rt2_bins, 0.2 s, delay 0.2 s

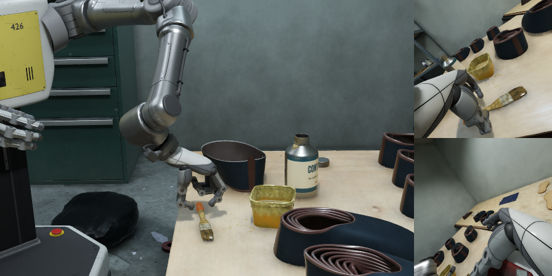R 626 -197 297, 37 86 -35, 92 -39 3, 104, tips 9 -10 133, 25 112 135, 7 113 135, -11 113 131. L 700 150 35, 6 4 -100, -52 -85 -6, 18, tips 16 -26 122, 18 -73 123, 6 -47 80, -11 -43 71. Camera 1698 -729 644, -70 63 -32, 68 74 -3

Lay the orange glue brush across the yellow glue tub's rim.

0 128 128 128 128 128 128 0 128 128 128 128 128 128 128 128 128 128 128 128 128 128 127 128 128 128 208 128 128 128 128 128 128 128 128 128 128 128 128
